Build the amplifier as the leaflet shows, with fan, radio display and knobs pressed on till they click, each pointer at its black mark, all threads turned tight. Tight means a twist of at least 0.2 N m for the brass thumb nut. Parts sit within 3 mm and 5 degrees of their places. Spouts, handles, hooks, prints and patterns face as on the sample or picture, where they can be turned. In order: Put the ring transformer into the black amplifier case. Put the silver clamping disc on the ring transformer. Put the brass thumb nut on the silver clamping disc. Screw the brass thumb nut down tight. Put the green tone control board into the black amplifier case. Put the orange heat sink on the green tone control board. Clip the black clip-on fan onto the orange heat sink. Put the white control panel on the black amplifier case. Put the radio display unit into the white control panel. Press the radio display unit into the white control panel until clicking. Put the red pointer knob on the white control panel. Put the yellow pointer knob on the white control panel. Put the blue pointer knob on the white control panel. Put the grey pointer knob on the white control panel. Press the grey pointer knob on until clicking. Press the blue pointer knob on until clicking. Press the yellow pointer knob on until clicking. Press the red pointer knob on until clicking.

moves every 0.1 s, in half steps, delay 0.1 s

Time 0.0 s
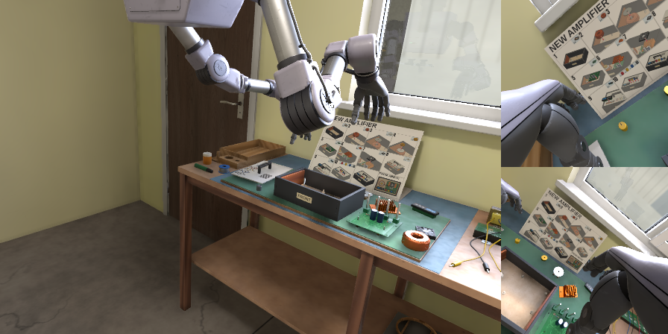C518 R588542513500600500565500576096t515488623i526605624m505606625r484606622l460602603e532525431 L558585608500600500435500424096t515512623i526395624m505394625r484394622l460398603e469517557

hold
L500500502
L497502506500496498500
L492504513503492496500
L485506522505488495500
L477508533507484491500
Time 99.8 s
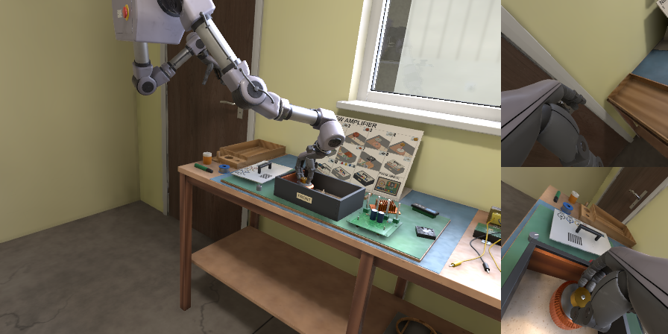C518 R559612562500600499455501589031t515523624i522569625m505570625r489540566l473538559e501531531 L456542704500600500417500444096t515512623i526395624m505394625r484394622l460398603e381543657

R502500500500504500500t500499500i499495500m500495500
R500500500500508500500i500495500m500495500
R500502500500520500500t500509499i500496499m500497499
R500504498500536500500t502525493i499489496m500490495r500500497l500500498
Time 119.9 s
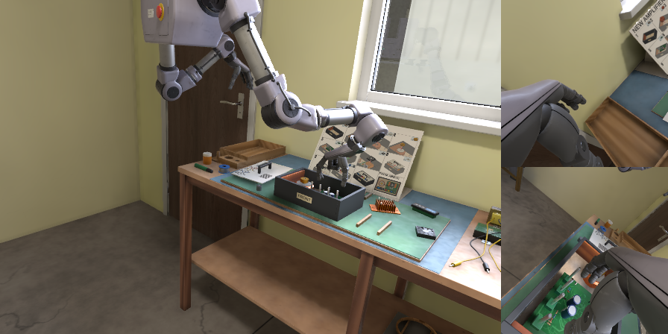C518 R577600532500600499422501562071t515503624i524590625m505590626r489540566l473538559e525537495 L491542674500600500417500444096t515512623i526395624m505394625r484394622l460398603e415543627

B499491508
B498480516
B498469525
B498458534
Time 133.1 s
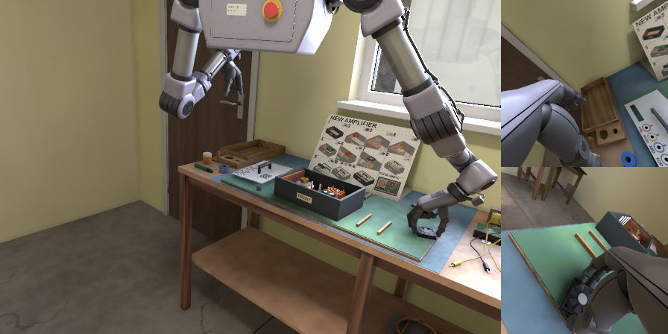C518 R647624494500600500405500532049t515513625i523577626m505577625r489540566l473538559e613531457 L484542615500600500457500410096t515512623i526395624m505394625r484394622l460398603e442543537

Rt504545485i498478494m500479492r500500497
R500498500t505546484i498476494m500476492r500500497l500500498
R500486500t505545484r500500497l500500498
R500468500500502500500r500500497l500500498
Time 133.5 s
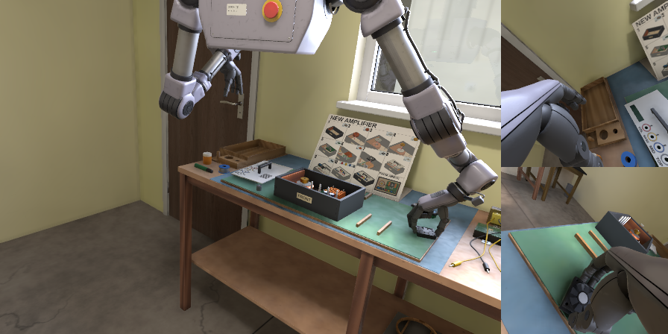C518 R647623494500600500405500532046t515515624i523576625m505577625r489540562l473538556e613531456 L484542615500600500457500410096t515512623i526395624m505394625r484394622l460398603e442543537

R500438498500506500500r500501497l500500498
R492418499500514500500
R476416499500532500500r500501497l500501498
R458426500500554502500
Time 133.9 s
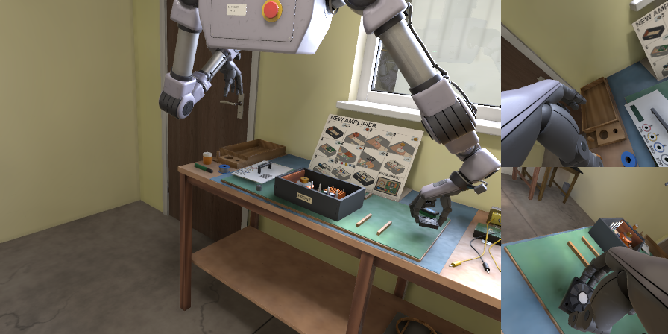C518 R646610494501600500408501538046t515515624i523576625m505577625r488541558l473538554e617523438 L484542615500600500457500410096t515512623i526395624m505394625r484394622l460398603e442543537

R441452500502570502500
R437478502502576502500r500501499l500501498
R433494501502582502500
R435500502502584502500
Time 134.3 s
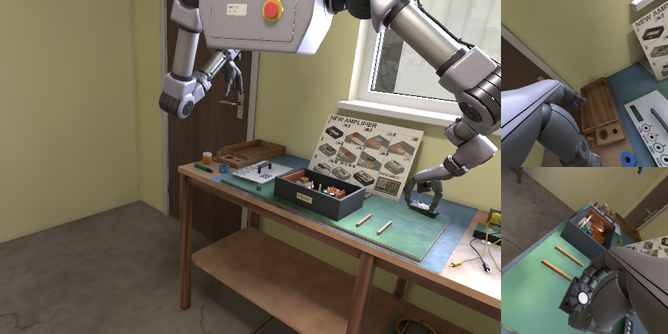C518 R634602494501600499437501578046t515515624i523576625m505577625r488542556l473539552e618507418 L484542615500600500457500410096t515512623i526395624m505394625r484394622l460398603e442543537

R439502502502578500500
R443500505504572501500
R453498504504558501500
R471498502502540498500
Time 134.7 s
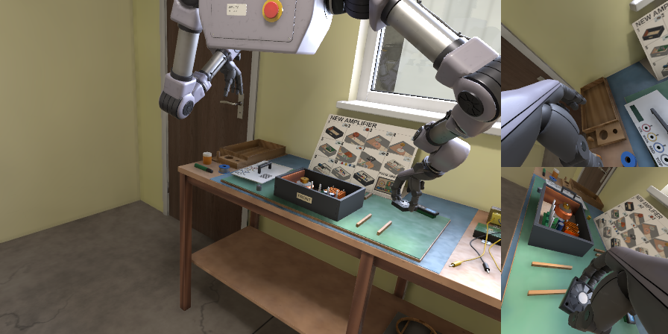C518 R622602495499600500485500599046t515515624i523576625m505577625r488542556l472539551e602510407 L484542615500600500457500410096t515512623i526395624m505394625r484394622l460398603e442543537

R490500501500520498500
hold
hold
Rt506545484r500501500l500501500
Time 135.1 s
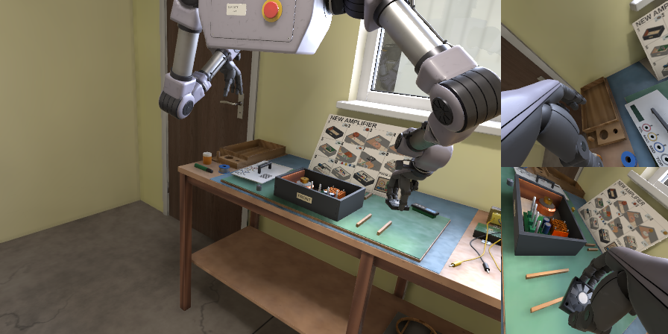C518 R620601495499600500498500600046t515515624i523576625m505577625r488542556l472539551e597512405 L484542615500600500457500410096t515512623i526395624m505394625r484394622l460398603e442543537

hold
hold
R500502500
hold
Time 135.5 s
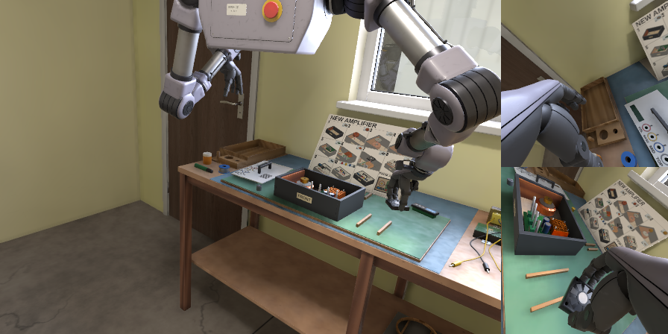C518 R620602495499600500498500600046t515515624i523576625m505576625r488543556l472540551e597513405 L484542615500600500457500410096t515512623i526395624m505394625r484394622l460398603e442543537

R498500500
hold
hold
B499500502
B498500510
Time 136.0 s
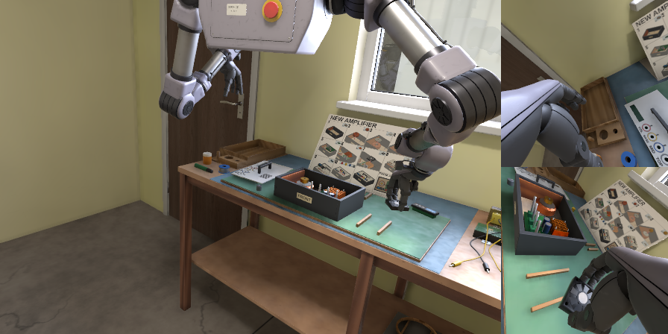C518 R619602495499600500498500600046t515515624i523576625m505576625r488543556l472540551e597513405 L484542615500600500457500410096t515512623i526395624m505394625r484394622l460398603e442543537

R500500500 B495499522
B492497535
B489496546
B487495556
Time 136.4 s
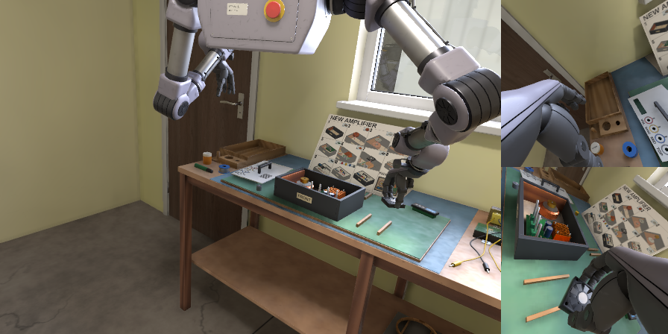C518 R617602502500600500489500599046t515515624i523576625m505576625r488543556l472540551e603513411 L471542609500600500465500406096t515512623i526395624m505394625r484394622l460398603e437543527

B486494564
B484494571
B483493575
B482493580
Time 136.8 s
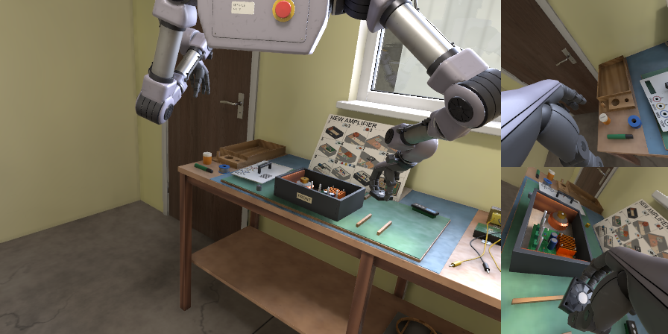C518 R611602516500600500469500595046t515515624i523576625m505576625r488543556l472540551e615513424 L446542593500600500485500401096t515512623i526395624m505394625r484394622l460398603e429543506

B482492582
B482493582
B482493580
B483493576
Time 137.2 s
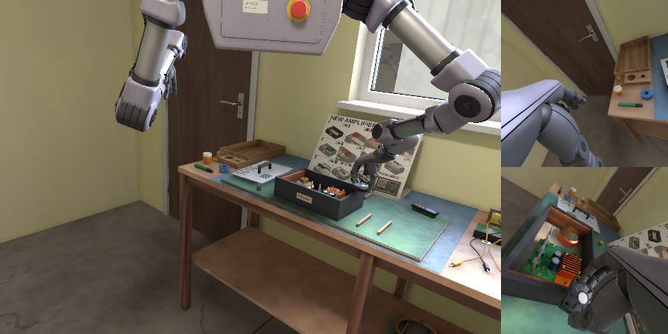C518 R600602531500600500448500585046t515515624i523576625m505576625r488543556l472540551e625513442 L422542567500600500508500400096t515512623i526395624m505394625r484394622l460398603e425543478

B484493571
B486494563
B488495556
B490496546
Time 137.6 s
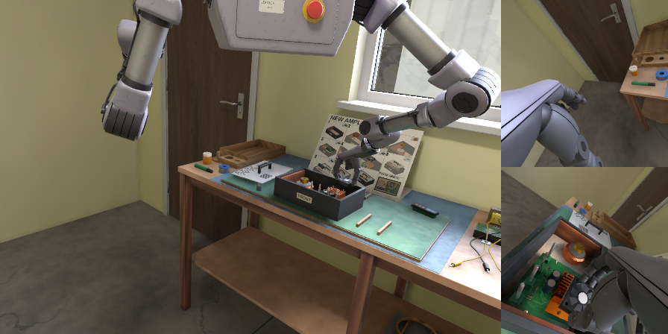C518 R589602541500600500433500574046t515515624i523576625m505576625r488543556l472540551e630513458 L407542542500600500527500404096t515512623i526395624m505394625r484394622l460398603e427543456

B492498534
B495499523
B498499511
hold
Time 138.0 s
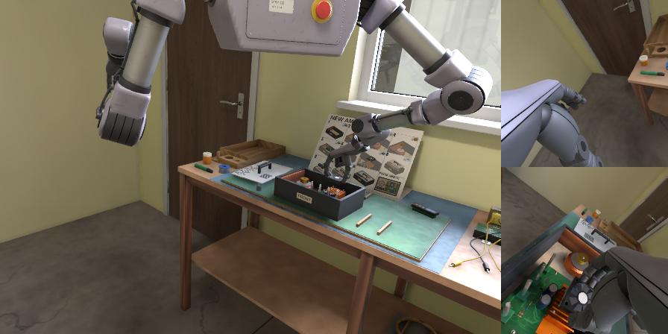C518 R584602544500600500427500569046t515515624i523576625m505576625r488543556l472540551e631513465 L403542532500600500534500406096t515512623i526395624m505394625r484394622l460398603e429543448

hold
hold
hold
hold
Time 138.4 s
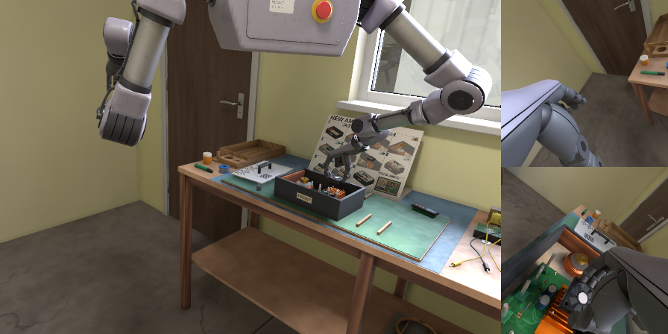C518 R584602544500600500428500569046t515515624i523576625m505576625r488543556l472540551e631513465 L403542533500600500534500406096t515512623i526395624m505394625r484394622l460398603e429543448

R500508498
R501516496500502498500
R501520496502502498500
R503518496
hold
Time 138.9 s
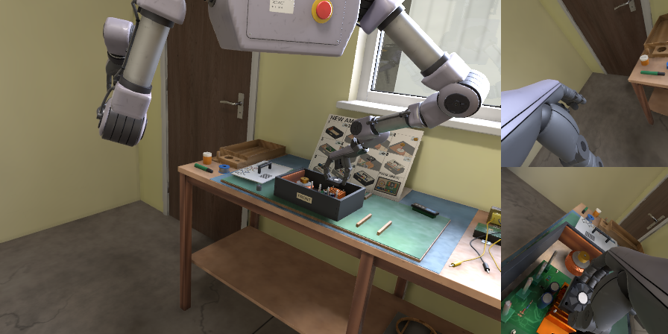C518 R584605544500600500428500569046t515515624i523576625m505576625r488543556l472540551e628516463 L403542533500600500534500406096t515512623i526395624m505394625r484394622l460398603e429543448

R500504500
hold
hold
hold
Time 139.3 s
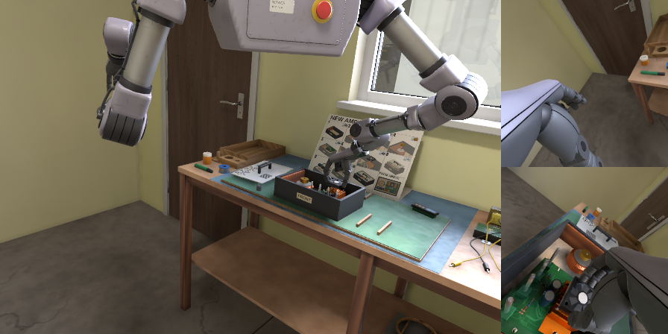C518 R584606544500600501428500569046t515515624i523576625m505576625r488543556l472540551e628516463 L403542533500600500534500406096t515512623i526395624m505394625r484394622l460398603e429543448

hold
R502498500
hold
R502498500
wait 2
R500508502500502498500
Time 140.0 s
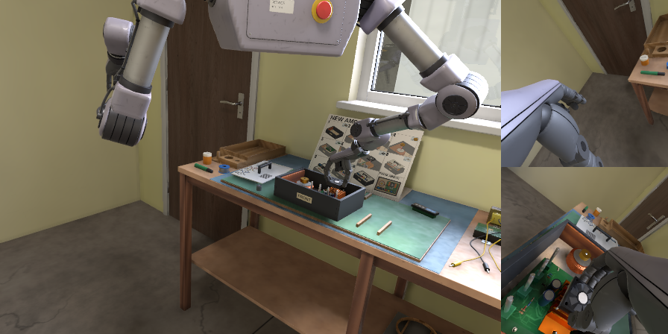C518 R585605544500600501428500569046t515515624i523576625m505576625r488543556l472540551e628516463 L403542533500600500534500406096t515512623i526395624m505394625r484394622l460398603e429543448

R500518502
R498522500
R500520500
R500516500
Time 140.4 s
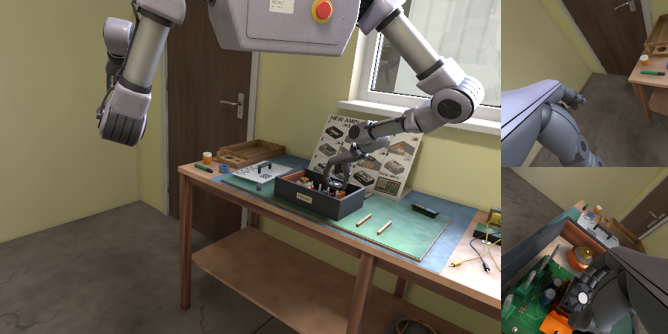C518 R584609544501600501429500570046t515515624i523576625m505576625r488543556l472540551e625519462 L403542533500600500534500406096t515512623i526395624m505394625r484394622l460398603e430543448

R500512500
R500506500
hold
Rt506545484
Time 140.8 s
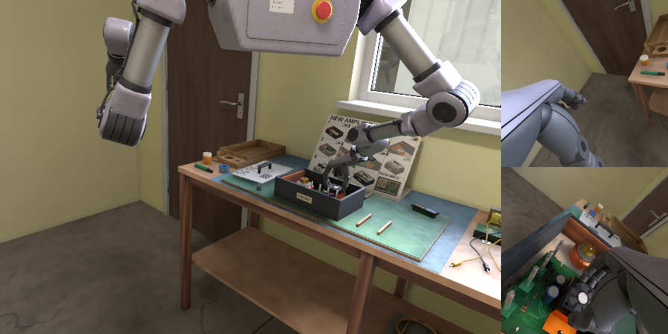C518 R584611544501600501429500570046t515515624i523576625m505576625r488543556l472540551e624521462 L403542533500600500534500406096t515512623i526395624m505394625r484394622l460398603e430543448

hold
R500502500
R500506500
R500510500
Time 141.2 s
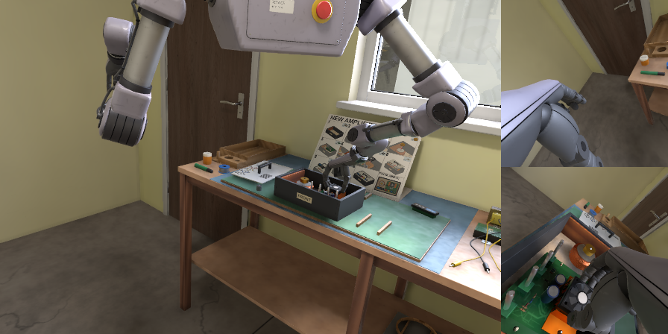C518 R584611544501600501429500570046t517515625i523576625m505576625r488543556l472540551e623521462 L403542533500600500534500406096t515512623i526395624m505394625r484394622l460398603e429543448

R500514498
R500518498
R500522498
R500526498t503546483
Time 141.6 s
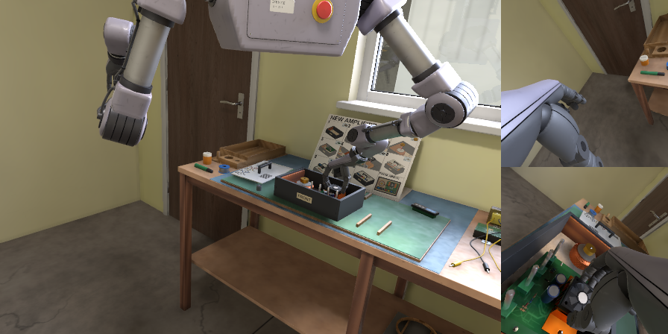C518 R584612544501600501429500570046t517514625i523576625m505575625r488543556l472540551e622522462 L403542533500600500534500406096t515512623i526395624m505394625r484394622l460398603e430543448

hold
R503524496
hold
hold
R503516496
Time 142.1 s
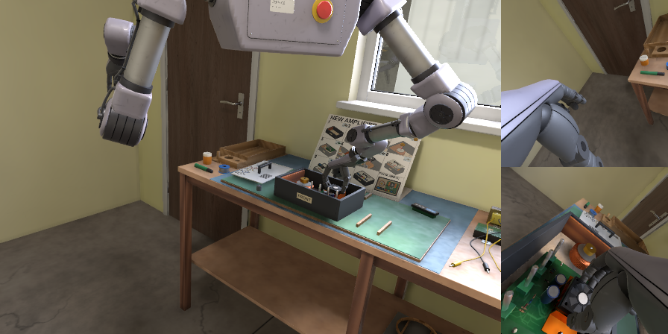C518 R584612544501600501429500570046t516513624i523575625m505574624r488543556l472540551e622522462 L403543533500600500534500406096t515512623i526395624m505394625r484394622l460398603e430543448

R503510496
R503504496
R503502496
R502502498
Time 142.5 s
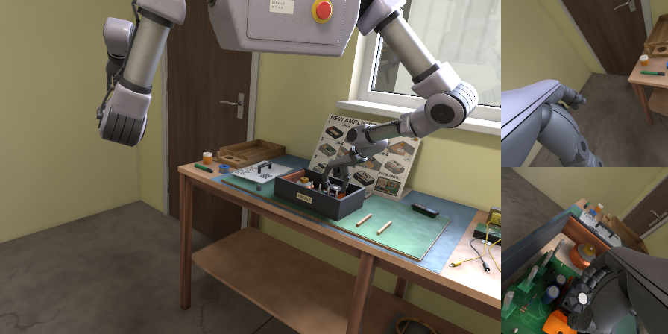C518 R584612544501600501429500570046t516514624i523575625m505575625r488543556l472540551e623521462 L403542533500600500534500406096t515512623i526395624m505394625r484394622l460398603e429543448

R502502498
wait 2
R502500498t502525496i499488498m500488497
Rt500499500i500499500m500499500
Ri500501500m500501500
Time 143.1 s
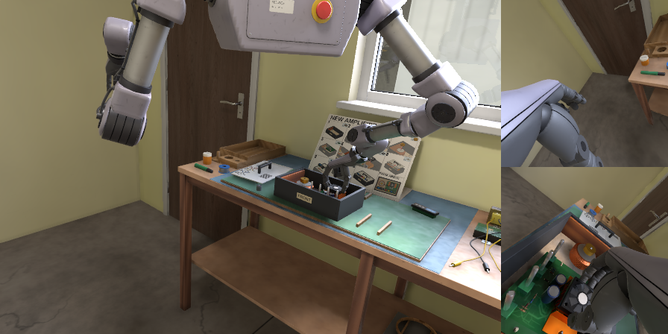C518 R584611544501600501429500570048t515513624i523576625m505576625r488543556l472540551e623521462 L403542533500600500534500406096t515512623i526395624m505394625r484394622l460398603e429543448

R500498500
Rt500501500i500501500
R500494500t500500499m500501500
R498482502t500496500i500504500m500504500
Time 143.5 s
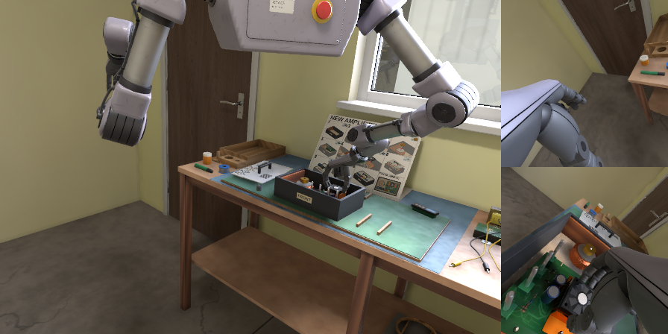C518 R584611544501600501429500570052t515511624i523578625m505578625r488543556l472540551e624521462 L403542533500600500534500406096t515512623i526395624m505394625r484394622l460398603e429543448

R493470507t500494500i501508500m500509500r500498504l500499504
R476458527500498500500t500496500m500507500r500499505l501497505
R455454549500496500500t500500501i500503500m500503500r500499505l501498506
R432464572500494500500t500502500r500499505l500499504
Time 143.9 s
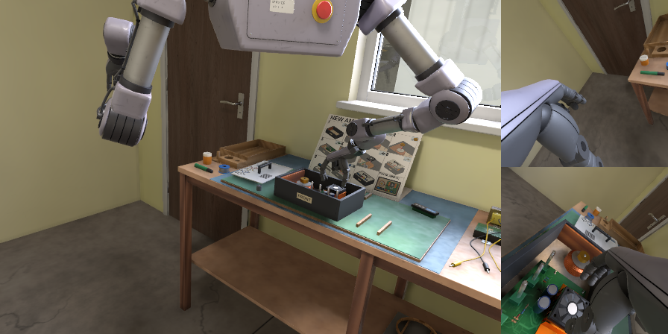C518 R580603549501600501428500569064t515506624i524585625m505585625r488542561l473538556e624521465 L403542533500600500534500406096t515512623i526395624m505394625r484394622l460398603e429543448

R421482582500494502500r500499504l500500503
R411494591500494502500r500499504l500500502
R411498593500494500500
R409500595500494500500
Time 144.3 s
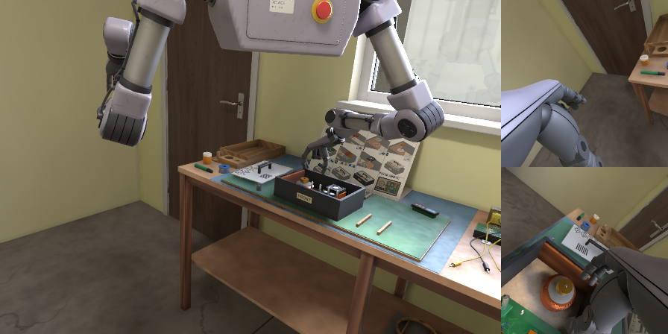C518 R563601567501600501425500566062t515508624i524585625m505585625r489540566l473538559e604538476 L403542533500600500534500406096t515512623i526395624m505394625r484394622l460398603e430543448

R411500593500494500500
R411500593500494500500
R411498593500494500500
R411498593500494500500
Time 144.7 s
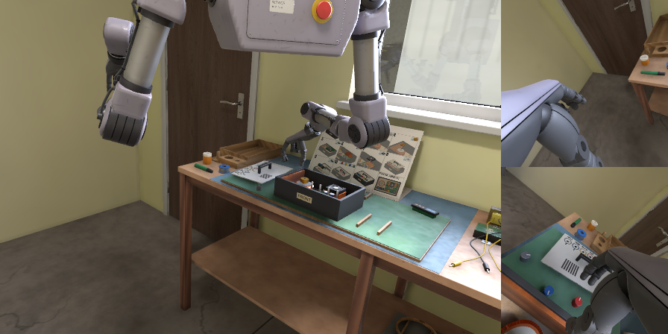C518 R544601586500600500422500563062t515508624i524585625m505585625r489540566l473538559e580546494 L403542533500600500534500406096t515512623i526395624m505394625r484394622l460398603e430543448

R413500591500494500500
R418502586500494500500
R423504579502494500500
R449508554
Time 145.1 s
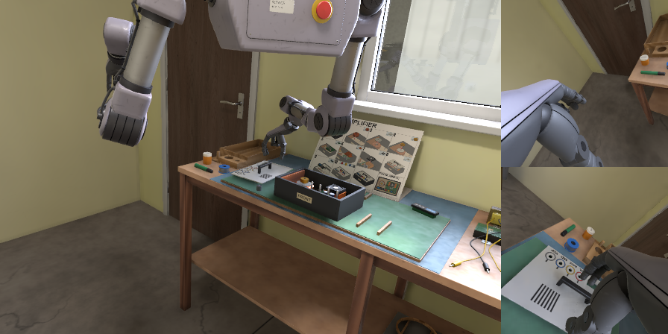C518 R527601605500600500419500559062t515508624i524585625m505585625r489540566l473538559e561543514 L403542533500600500534500406096t515512623i526395624m505394625r484394622l460398603e430543448

R470512530
R488510513500500500500
R495504505
hold
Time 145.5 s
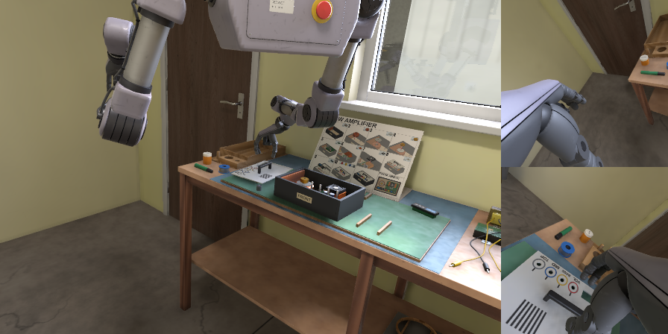C518 R523603609500600500419500558062t515508624i524585625m505585625r489540566l473538559e557540519 L403542533500600500534500406096t515512623i526395624m505394625r484394622l460398603e430543448

hold
R502512498t500503500i500498500m500498500
R502526500t500506501i500495500m500495500
R500544500t500509501i499492500m500492500
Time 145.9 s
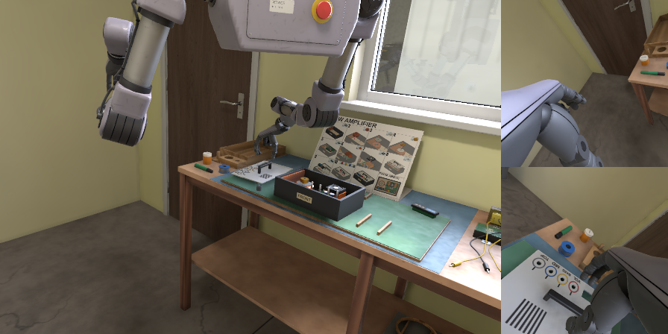C518 R523606609500600500419500558057t516511624i524583625m505583625r489540566l473538559e557540519 L403542533500600500534500406096t515512623i526395624m505394625r484394622l460398603e429543448

R500552500t499511500i499490500m500490500
R500548498t499510500i499490500m500489500
R500532498t500504499i500497499m500497499
R500514500t502518496i499490498m500491497r500500498l500500498
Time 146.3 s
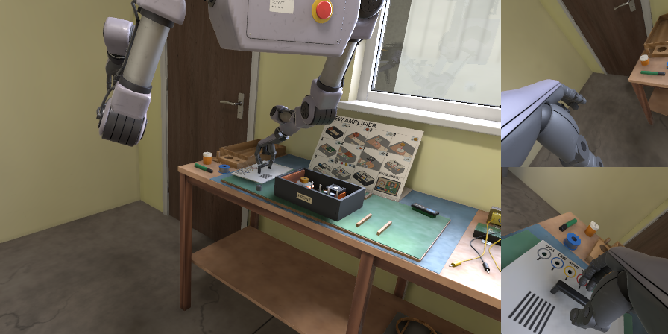C518 R523615609500600500419500558034t515522624i523572625m505571625r489540566l473538559e555539522 L403542533500600500534500406096t515512623i526395624m505394625r484394622l460398603e429543448

R500504500t500501500i500498500m500498500r500499500l500500501
Rt500502500i500499500m500499500l500500501
Rt501515496i499493498m500492498r500500499l500500499
Rt500498501i500500501m500500501r500501500l500500499
